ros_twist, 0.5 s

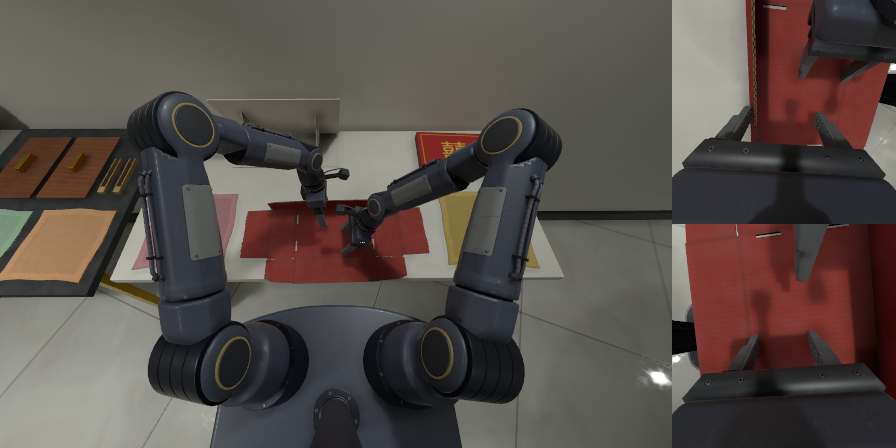R 417 -29 18, 0 43 -90, 100 1 0, 69. L 490 38 79, -7 -17 -98, -100 1 7, 90. Base. Head 0 60. Camera 38 0 775, 50 0 -87, 0 -100 0

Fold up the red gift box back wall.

right_twist: {linear: {x: 0.000, y: 0.000, z: 0.000}, angular: {x: 0.00, y: 0.00, z: 0.00}}
right_gripper: {position: 0.070}
left_twist: {linear: {x: 0.063, y: 0.001, z: -0.003}, angular: {x: 0.00, y: 0.00, z: 0.00}}
left_gripper: {position: 0.090}
cmd_vel: {linear: {x: 0.000, y: 0.000}, angular: {z: 0.000}}
head: {pan: 0.00, tilt: 0.00}
